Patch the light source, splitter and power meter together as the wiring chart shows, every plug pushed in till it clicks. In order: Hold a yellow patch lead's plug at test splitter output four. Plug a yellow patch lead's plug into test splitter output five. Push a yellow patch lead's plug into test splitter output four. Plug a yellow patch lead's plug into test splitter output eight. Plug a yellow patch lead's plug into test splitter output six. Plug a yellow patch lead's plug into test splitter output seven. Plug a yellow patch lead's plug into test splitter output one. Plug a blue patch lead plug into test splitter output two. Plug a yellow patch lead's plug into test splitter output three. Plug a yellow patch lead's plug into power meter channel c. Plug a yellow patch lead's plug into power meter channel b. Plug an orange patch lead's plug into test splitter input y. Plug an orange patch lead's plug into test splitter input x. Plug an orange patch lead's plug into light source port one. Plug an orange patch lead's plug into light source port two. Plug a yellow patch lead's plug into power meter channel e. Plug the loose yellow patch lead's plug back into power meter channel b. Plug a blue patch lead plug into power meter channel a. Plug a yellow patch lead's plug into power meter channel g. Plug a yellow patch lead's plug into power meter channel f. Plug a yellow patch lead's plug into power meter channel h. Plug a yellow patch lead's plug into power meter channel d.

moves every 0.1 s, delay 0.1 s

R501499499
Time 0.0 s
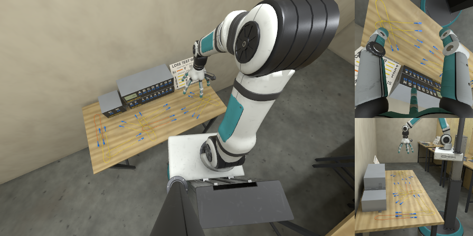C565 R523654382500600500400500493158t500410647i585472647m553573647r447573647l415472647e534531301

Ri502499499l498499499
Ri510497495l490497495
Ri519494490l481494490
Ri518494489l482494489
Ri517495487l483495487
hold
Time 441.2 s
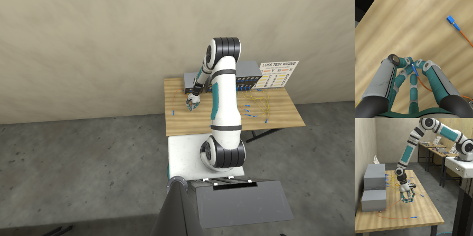C565 R525722378482594470512533594033t500481646i509499647m517522641r484522641l492499647e537573349

R521497497498529505500
R521497496497529505500
R521498496497528505500
R520498496497528505500
R520498497497529505500
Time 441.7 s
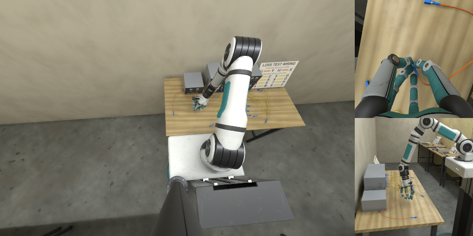C565 R535721376459589481555540573033t500481646i509499647m517522641r484522641l492499647e553572347

R520497498497529505500
R521498499497528504500
R521498500497528504500
R521499501498529504500
R521499503498529504500
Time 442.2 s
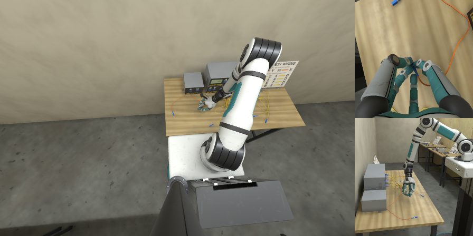C565 R546720377447585502581549533033t500481646i509499647m517522641r484522641l492499647e566571343

R521499505498528504500
R520499507498528505500
R521499508498529505500
R521499508498529504500
R521499509498529504500
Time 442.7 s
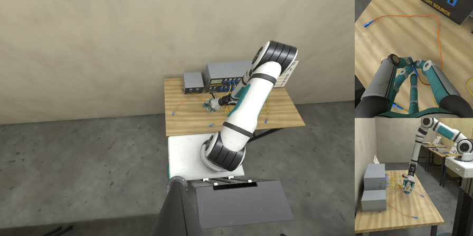C565 R557720381448581528581557485033t500481646i509499647m517522641r484522641l492499647e576571338

R522499510498529504500
R522500511498528504500
R522500514498528504500
R521501518499529504500
R519502522500529504500
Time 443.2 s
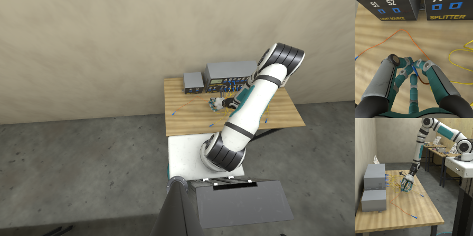C565 R570720388463579549556561444033t500481646i509499647m517522641r484522641l492499647e580572336

R515503527500529504500
R511504531500529504500
R509506533501529505500
R507505533503525504500
R506505531504515502500
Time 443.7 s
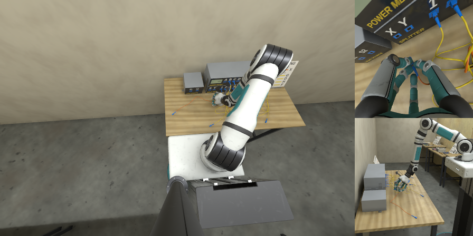C565 R579723404487577562513564424033t500481646i509499647m517522641r484522641l492499647e575576341

R505504525503505500500
R503501513502501499500
R501499503
hold
hold
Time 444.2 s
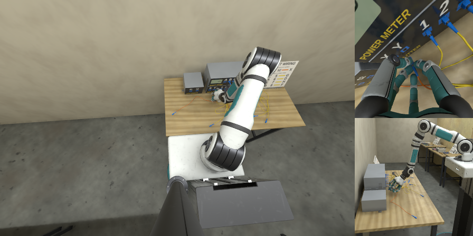C565 R581725414494574567501567426033t500482646i509499647m517522641r484522641l492499647e573581345

hold
hold
R499499499
R498499499
hold
hold
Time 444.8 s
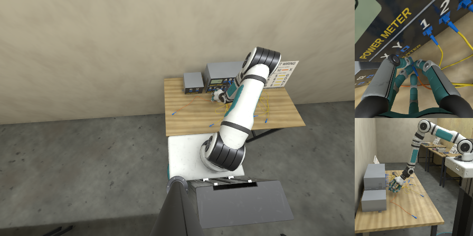C565 R581725414494574567502567426033t500482646i509499647m517522641r484522641l492499647e572581345

R501499504503500500500
R501499508505500500500
R501499509506501500500
R501499509507501500500
R500499508
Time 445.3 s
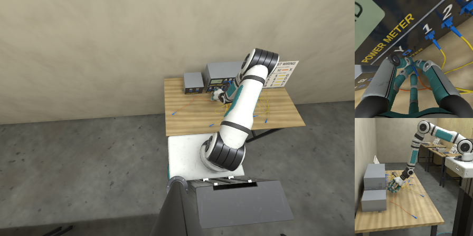C565 R581725417495570571501571430033t500482646i509499647m517522641r484522641l492499647e573583346

R500499505
R499499504
R499499503501500500500
R500499502506500500500t500503500
R500500502511500500500t500504500
